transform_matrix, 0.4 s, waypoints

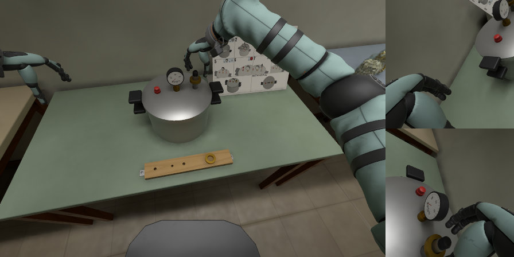R 609 -14 275, 1 -1 -100, 60 80 0, 51, tips 12 8 105, 18 72 105, 3 71 105. L 476 360 312, 0 0 -100, -98 17 0, 76, tips 13 5 105, 18 -84 105, 3 -84 105. Base. Head 0 45. Camera 162 2 576, 57 0 -82, 0 -100 0
right matrix: -0.800 0.600 0.013 0.609 0.600 0.800 -0.005 -0.014 -0.013 0.003 -1.000 0.275; gripper: 0.051; thumb: 0.012 0.008 0.105; index: 0.018 0.072 0.105; middle: 0.003 0.071 0.105
left matrix: -0.173 -0.985 0.001 0.476 -0.985 0.173 0.004 0.360 -0.004 -0.001 -1.000 0.312; gripper: 0.076; thumb: 0.013 0.005 0.105; index: 0.018 -0.084 0.105; middle: 0.003 -0.084 0.105
base: 0.000 0.000 0.000
head: -0.002 0.785

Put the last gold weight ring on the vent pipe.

right matrix: -0.933 0.360 0.011 0.524 0.360 0.933 -0.003 -0.038 -0.011 0.002 -1.000 0.263; gripper: 0.055; thumb: 0.012 0.005 0.105; index: 0.018 0.073 0.105; middle: 0.003 0.073 0.105
left matrix: -0.173 -0.985 0.002 0.476 -0.985 0.173 0.004 0.360 -0.004 -0.001 -1.000 0.313; gripper: 0.077
